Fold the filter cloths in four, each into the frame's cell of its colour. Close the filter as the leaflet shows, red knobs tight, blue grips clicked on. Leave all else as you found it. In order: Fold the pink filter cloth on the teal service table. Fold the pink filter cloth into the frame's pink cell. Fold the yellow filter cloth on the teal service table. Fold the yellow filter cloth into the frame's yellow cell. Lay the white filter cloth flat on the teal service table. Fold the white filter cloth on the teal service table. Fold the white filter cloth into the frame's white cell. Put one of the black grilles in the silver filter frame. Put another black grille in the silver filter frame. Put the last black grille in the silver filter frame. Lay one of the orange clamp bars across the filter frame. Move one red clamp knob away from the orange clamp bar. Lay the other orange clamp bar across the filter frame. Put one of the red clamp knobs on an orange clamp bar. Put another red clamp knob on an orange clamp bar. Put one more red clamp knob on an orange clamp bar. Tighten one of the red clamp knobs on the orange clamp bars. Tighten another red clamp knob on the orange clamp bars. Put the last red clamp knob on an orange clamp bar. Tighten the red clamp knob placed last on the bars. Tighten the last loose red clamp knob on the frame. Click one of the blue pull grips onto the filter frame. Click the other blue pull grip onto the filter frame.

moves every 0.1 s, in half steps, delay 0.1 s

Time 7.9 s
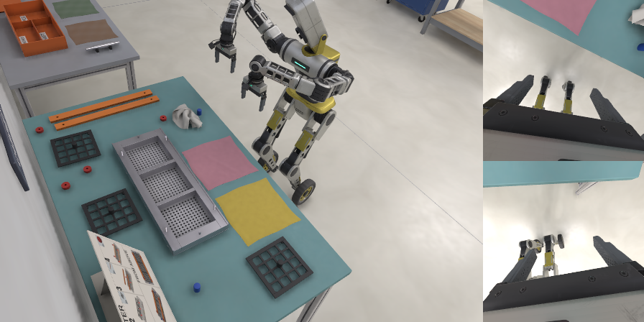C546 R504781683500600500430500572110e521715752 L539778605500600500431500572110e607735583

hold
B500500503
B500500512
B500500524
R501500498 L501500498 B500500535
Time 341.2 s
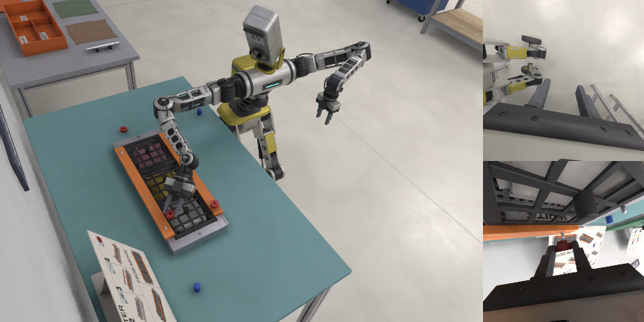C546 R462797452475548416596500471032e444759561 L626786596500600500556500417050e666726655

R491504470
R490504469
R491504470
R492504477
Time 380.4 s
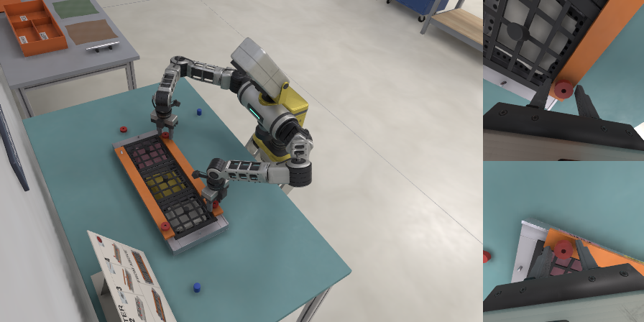C546 R442804566500600500595500467046e450756637 L503804472500600500556500583046e571729457

hold
R500500500500502500474 L500500500500502500474
hold
R500500500500500500500 L500500500500500500500
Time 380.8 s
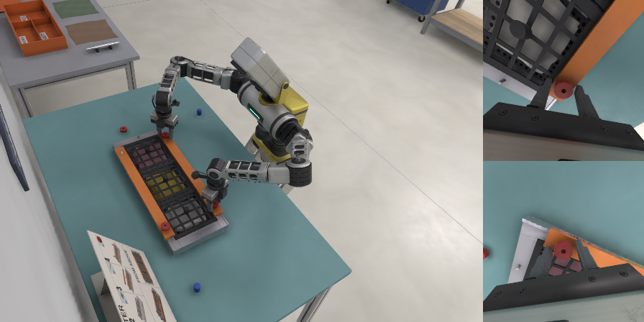C546 R442804566500600500595500467032e450756637 L503804473500600500556500583032e571729457

hold
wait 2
R500500500500546500500e501494503 L500500500500546500500
R500500500500592500500 L500500500500592500500
R500500500500608500500 L500500500500608500500
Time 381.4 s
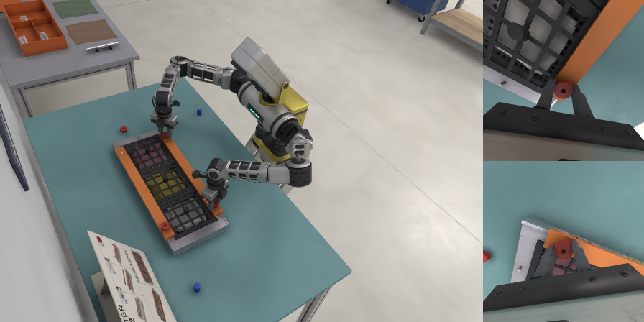C546 R442804566500600500585500447032e450755637 L503804473500600500573500568032e571730457

R500500500500608500500 L498500499500608500500
R500500500500610500500e502494501 L498500499500610500500
R500500500500610500500 L498500499500610500500e501512498
R500500500500610500500 L498500499500610500500
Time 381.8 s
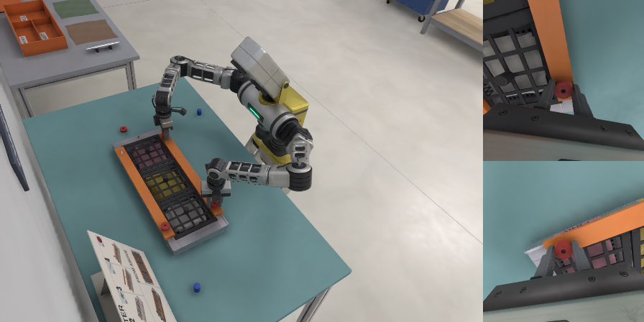C546 R442804566500600500519500402032e450754637 L503804473500600500600500493032e572734456

R500500500500610500500 L498500499500610500500
R500500500500612500500 L498500499500610500500
R500500500500610500500 L498500499499610502500e501506498
R500500500500610500500 L498500499499610502500
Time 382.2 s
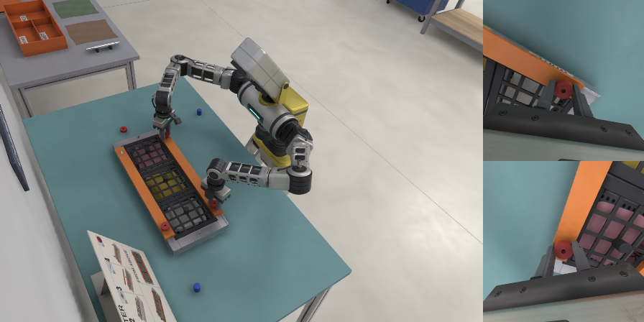C546 R442804566500600500441500419032e451754637 L503804473500600500563500422032e572736455

R500500500500610500500 L498500499500612500500
R500500500500610500500e500496500 L498498499500612500500
R500500500500610500500 L497498501499610502500
R500500500500610500500 L497498501499610502500
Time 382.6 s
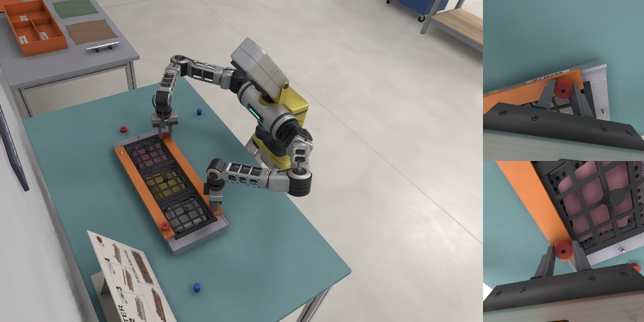C546 R442804566500600500401500488032e451754637 L503804472500600500485500401032e572738454

R500500500500610500500e501492496 L497498501500610500500
R500500500500610500500 L497498501500610500500e500506500
R500500500501612498500 L497498501500610500500
R500498500500612500500 L497498501500610500500
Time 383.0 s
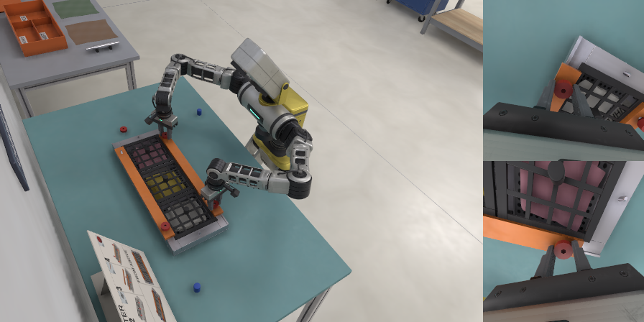C546 R442804566500600500424500564032e451753637 L503804472500600500418500443032e572740454

R500498500500610500500 L497498501502610501500e501504498
R500498500501610498500 L499498502500610500500
R500498500500610500500 L499498502500610500500
R500498500500610500500 L499498502500610500500
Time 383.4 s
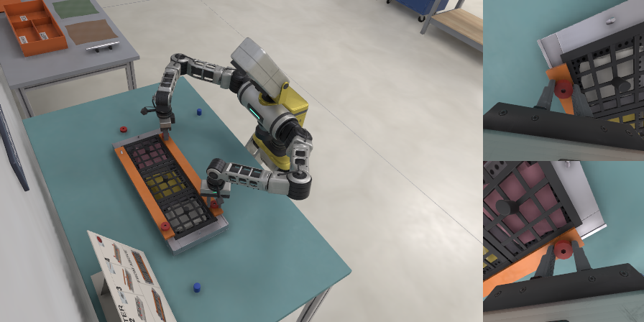C546 R442804566500600500496500600032e451753637 L503804472500600500402500521032e572742453

R500498500500610500500 L499498502500610500500e500502500
R500498500500610500500e501490498 L499498502500610500500
R500498500500610500500 L500498500500612500500
R500498500500610500500 L500498500500612500500
